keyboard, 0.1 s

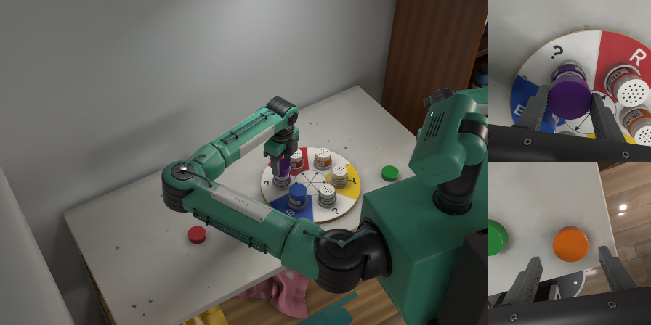R 496 1404 1317, -1 100 0, 93 1 37, 69. L 49 1374 1276, 1 100 0, 61 0 80, 50. Base. Camera 1465, -3 73 68, 100 4 0

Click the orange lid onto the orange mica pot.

R> f12 w1 L> a1 f7 x11
